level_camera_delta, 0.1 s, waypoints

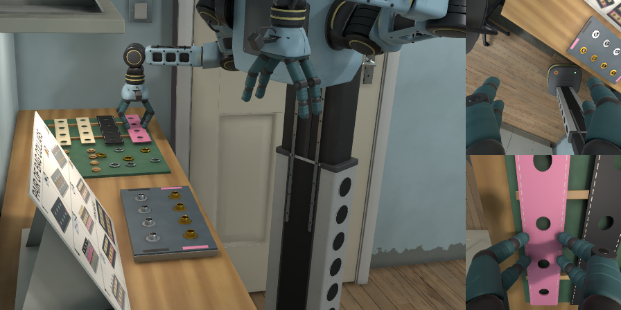R -282 603 1926, 0 100 1, -96 0 -28, 36, tips 19 -26 130, 19 26 130, -19 26 130, -19 -26 131. L 100 284 1084, 0 100 0, -72 0 69, 112, tips 19 66 131, 19 -66 131, -19 -66 131, -19 66 131. Base. Camera 1494, 2 34 94, 100 -5 0

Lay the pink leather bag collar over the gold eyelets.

R497481493499500500485t500513496i500480494m500479494r500520493 L499500500500500500500 B500500500
